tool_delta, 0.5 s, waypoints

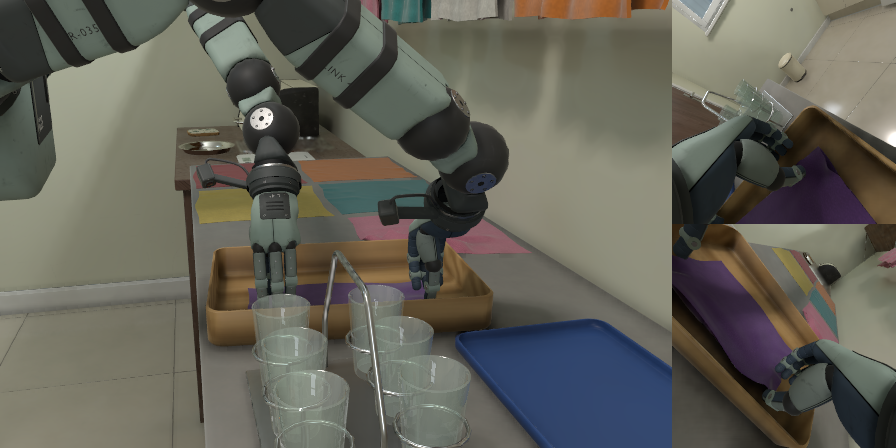R 107 298 710, 0 100 0, -14 0 99, 26, tips 13 20 104, 17 58 105, 4 59 105, -11 59 103. L -80 296 685, 0 100 -1, -13 1 99, 26, tips 13 -20 104, 18 -59 105, 3 -59 105, -10 -59 102. Base. Camera 342, 0 29 96, 100 0 0

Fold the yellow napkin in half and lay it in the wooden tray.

R500516441500500500501t500499501i500501500m500500500r500500500 L501516443500500500501t500500500i500500500m500500500r500500500 B500500500
